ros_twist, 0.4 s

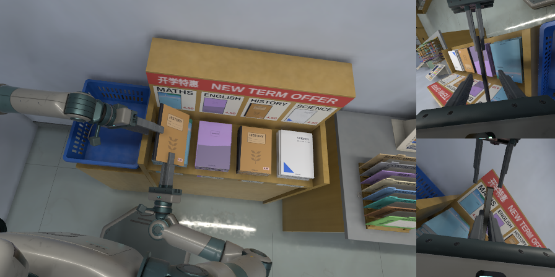R 437 -91 316, 98 13 13, 0 -73 69, 12. L 497 -19 385, 18 -65 -73, 0 75 -66, 70. Base. Camera 194 -207 1248, 35 -1 -94, 21 -97 9

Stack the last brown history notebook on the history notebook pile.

right_twist: {linear: {x: 0.060, y: -0.275, z: -0.046}, angular: {x: -0.61, y: 0.17, z: 0.03}}
right_gripper: {position: 0.000}
left_twist: {linear: {x: -0.029, y: 0.151, z: 0.104}, angular: {x: 0.00, y: 0.00, z: 0.00}}
left_gripper: {position: 0.070}
cmd_vel: {linear: {x: 0.000, y: 0.000}, angular: {z: 0.000}}
